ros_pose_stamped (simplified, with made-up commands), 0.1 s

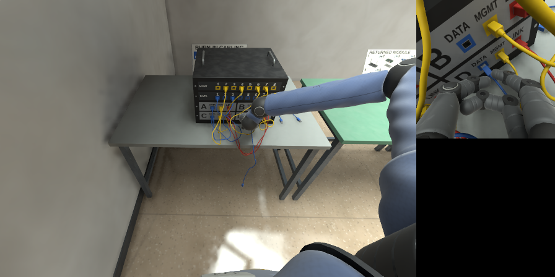R 875 -448 863, 70 -34 -63, -67 -62 -40, 0, tips 0 -1 168, 15 21 176, -15 -25 119. Base. Head -14 46. Camera 135 -26 1572, 67 -16 -73, -24 -97 0
pose: {position: {x: 0.8751, y: -0.4483, z: 0.8632}, orientation: {x: -0.791, y: 0.433, z: -0.433, w: 0.019}}
gripper: {position: 0.0000}
thumb: {thumb_x: 0.0000, thumb_y: -0.0009, thumb_z: 0.1680}
index: {index_x: 0.0152, index_y: 0.0207, index_z: 0.1758}
middle: {middle_x: -0.0152, middle_y: -0.0247, middle_z: 0.1191}
base: {forward: 0.0000, left: 0.0000, turn_left: 0.000}
head: {pan: -0.239, tilt: 0.806}

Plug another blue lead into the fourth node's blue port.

pose: {position: {x: 0.8763, y: -0.4490, z: 0.8629}, orientation: {x: -0.790, y: 0.434, z: -0.433, w: 0.019}}
thumb: {thumb_x: 0.0000, thumb_y: 0.0162, thumb_z: 0.1569}
index: {index_x: 0.0152, index_y: 0.0016, index_z: 0.1684}
middle: {middle_x: -0.0152, middle_y: -0.0252, middle_z: 0.1187}
head: {pan: -0.238, tilt: 0.806}
